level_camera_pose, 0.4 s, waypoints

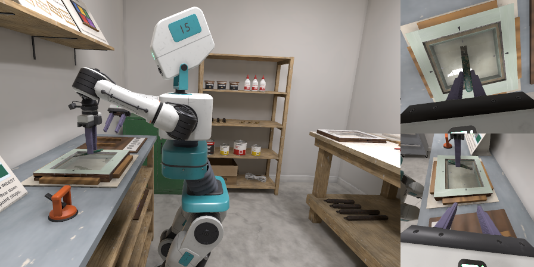R -493 284 1322, -15 71 -69, -98 0 21, 60. L -477 320 1039, 0 100 1, 5 -1 100, 22. Base. Camera 412, 1 21 98, 100 -4 0
R377571580485571431402500521060 L381580510500600501505499600022 B500500500

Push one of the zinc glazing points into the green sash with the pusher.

L380585512500600500495500600000
